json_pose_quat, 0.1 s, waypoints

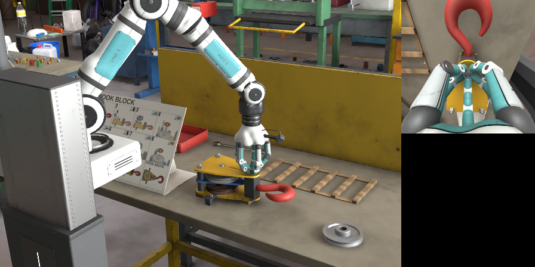R 433 -320 116, 0 0 -100, -61 79 0, 15, tips 0 -16 146, 16 -4 146, 9 13 146, -9 12 146, -15 -5 145. Base. Camera -907 -1144 833, 74 57 -35, 59 -80 -4
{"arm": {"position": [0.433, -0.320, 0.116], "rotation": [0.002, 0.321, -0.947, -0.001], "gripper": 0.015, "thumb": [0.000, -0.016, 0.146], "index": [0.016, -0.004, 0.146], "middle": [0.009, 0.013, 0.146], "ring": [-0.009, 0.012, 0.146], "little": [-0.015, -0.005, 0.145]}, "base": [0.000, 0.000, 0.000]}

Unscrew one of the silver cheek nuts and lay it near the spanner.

{"arm": {"position": [0.432, -0.321, 0.116], "rotation": [0.002, 0.315, -0.949, -0.001], "gripper": 0.000, "thumb": [0.000, -0.007, 0.141], "index": [0.002, 0.003, 0.137], "middle": [0.003, -0.001, 0.138], "ring": [0.000, 0.003, 0.139], "little": [-0.004, -0.002, 0.139]}, "base": [0.000, 0.001, 0.000]}
